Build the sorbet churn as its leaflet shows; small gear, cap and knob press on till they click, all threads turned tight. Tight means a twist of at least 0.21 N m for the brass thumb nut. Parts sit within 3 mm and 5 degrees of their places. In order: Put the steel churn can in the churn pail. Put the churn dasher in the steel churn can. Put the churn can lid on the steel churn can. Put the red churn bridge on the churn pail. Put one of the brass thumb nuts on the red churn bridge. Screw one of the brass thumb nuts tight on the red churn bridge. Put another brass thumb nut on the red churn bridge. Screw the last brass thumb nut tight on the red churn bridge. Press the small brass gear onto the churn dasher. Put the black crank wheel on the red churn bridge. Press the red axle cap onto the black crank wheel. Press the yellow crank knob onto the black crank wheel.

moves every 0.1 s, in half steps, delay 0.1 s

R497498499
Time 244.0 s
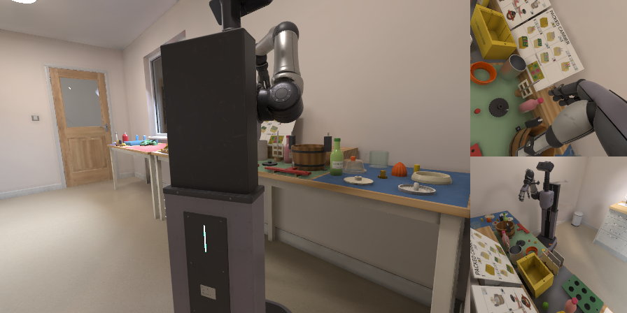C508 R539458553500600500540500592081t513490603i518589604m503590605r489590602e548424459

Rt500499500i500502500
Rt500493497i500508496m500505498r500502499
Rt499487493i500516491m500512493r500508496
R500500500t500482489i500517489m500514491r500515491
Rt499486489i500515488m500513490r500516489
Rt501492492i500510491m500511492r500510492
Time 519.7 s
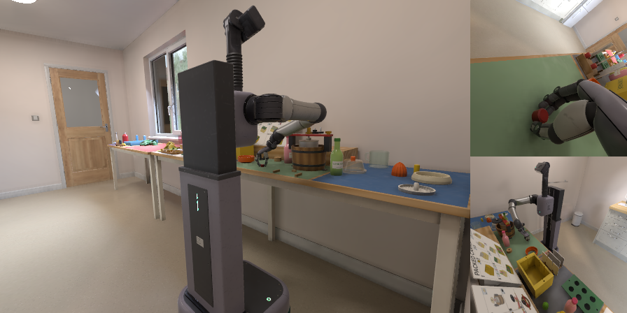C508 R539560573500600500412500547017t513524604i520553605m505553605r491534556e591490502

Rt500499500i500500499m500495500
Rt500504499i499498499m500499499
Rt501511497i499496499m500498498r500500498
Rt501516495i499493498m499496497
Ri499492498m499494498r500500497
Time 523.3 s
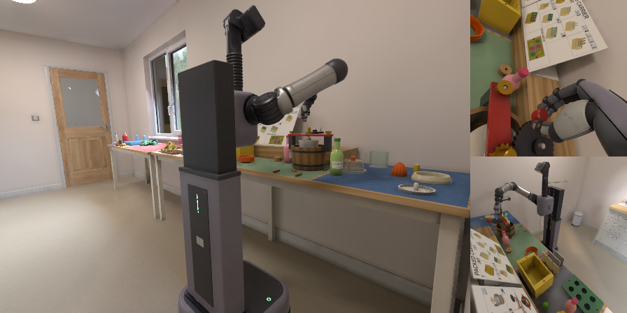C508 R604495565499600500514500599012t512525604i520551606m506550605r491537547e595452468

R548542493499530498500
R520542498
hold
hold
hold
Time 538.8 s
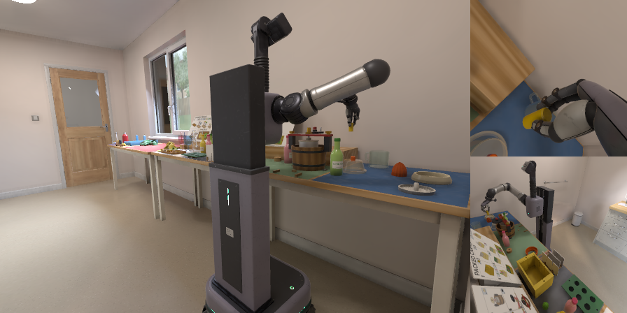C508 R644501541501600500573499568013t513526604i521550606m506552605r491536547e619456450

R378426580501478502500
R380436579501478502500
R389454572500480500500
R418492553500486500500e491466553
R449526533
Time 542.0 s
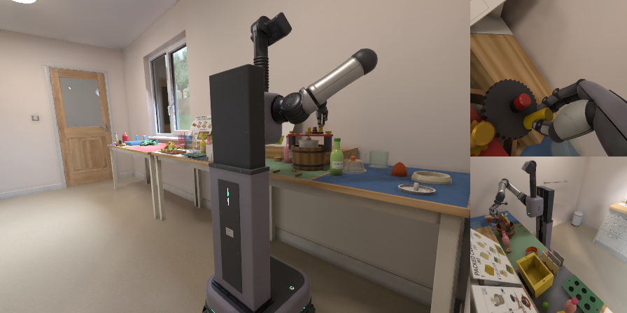C508 R617505558504600509561491578011t513527604i520549605m504552604r491536547e619447464

hold
hold
R501522502
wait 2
R501514502t502523491i498489496m500488496
R501508502t502521492i498491496m500489496
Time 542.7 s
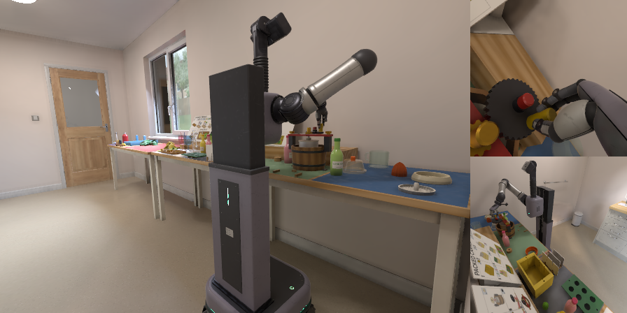C508 R617506558504600509561491579010t513527604i520547605m504553605r491536547e619447464

R501502502t502519494i498491497m500490497
R501494502t502517494i498492497m500490496
R501492502m500491496
R501490502t502516494i499493497
R500490500t502515495
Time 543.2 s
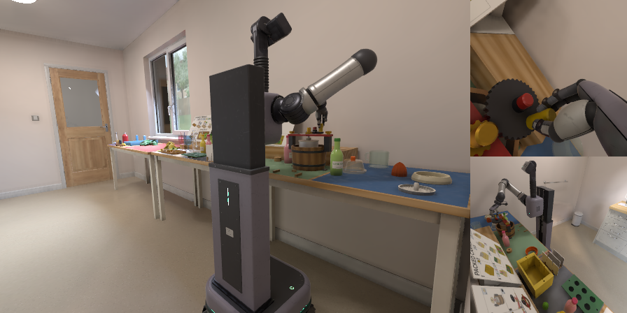C508 R617505558503600508561492579011t512527604i519548605m504553605r491536547e619447464

hold
Rm501492497
R500494500
Ri498493498
Rt501514496
Rt501511497i499495498m499494498
Rt500504499i500498499m500498499
Rt500499500i500501500m500501500
Rt500498500i500502500m500502500
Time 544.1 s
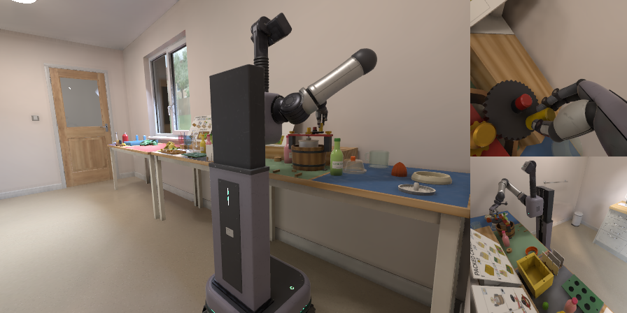C508 R617505558503600508561492579013t513526605i521549605m505554606r491536547e619447463

Rt500497500i500503500m500503500
Rt500496500i500504500m500504500
Rt500494500i500511500m500505500r500499504
Ri499509500
Rr500499504
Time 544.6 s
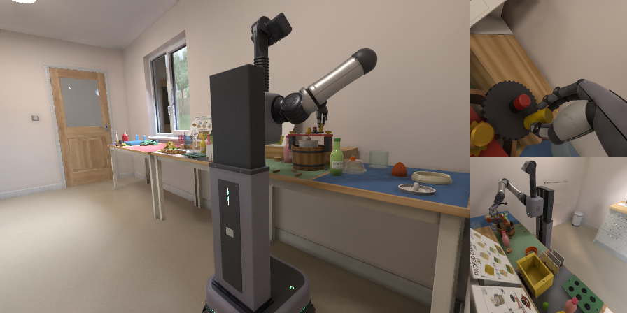C508 R618504558503600508561492579026t513520605i521557606m505560606r491535549e619447463

Rr500499504
R498494501r500499504
R498470501e498500494
R497442499t500498500i500501500m500502500
R496418489r500500501
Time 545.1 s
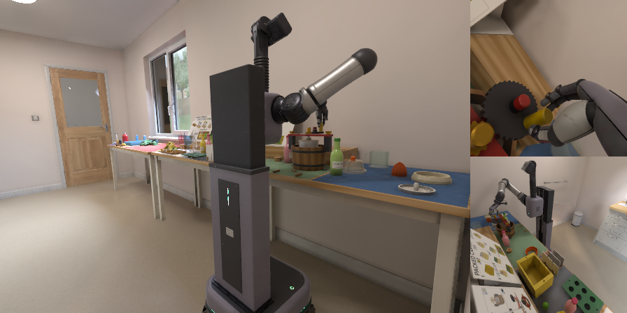C508 R618502558503600508561492579031t513518605i520561606m505561606r491534555e618447462

R497406476t500497500i500503500m500503500
R494416462t500497500i500503500m500503500
R493430452t500497500i500503500
R494448447t500496500i500504500m500504500e497528449
R495456445e504538451
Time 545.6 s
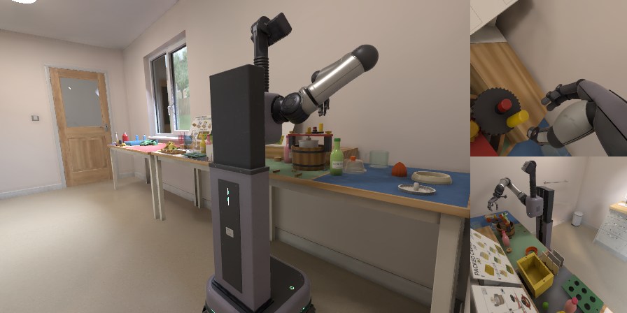C508 R617487552503600508561492579039t513514605i520565606m505565606r491534555e615447454

R496462447t500495500i500504500m500504500e505542455
R495466451e505538461
R496476466t500498500
R498486480
hold
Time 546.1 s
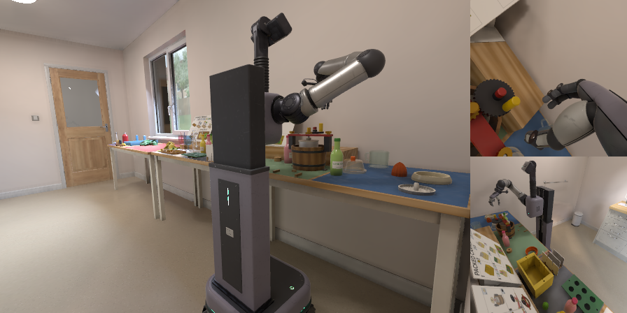C508 R617481542503600508561492579048t513509605i520569606m505569606r491534555e616453447

hold
hold
hold
hold
hold
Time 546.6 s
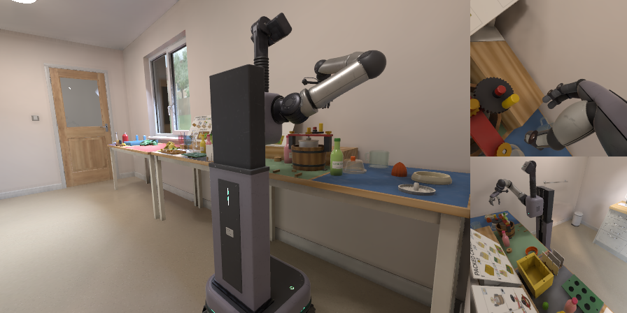C508 R617480542503600508561492579048t513509605i520569606m505570606r491534555e616453447

hold
hold
hold
hold
hold
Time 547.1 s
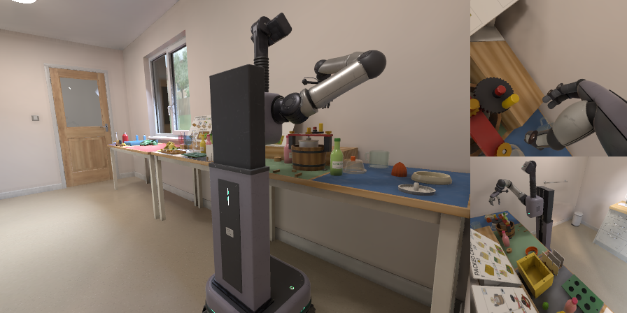C508 R617480542503600508561492579048t513509605i520569606m505570606r491534555e616453447

done
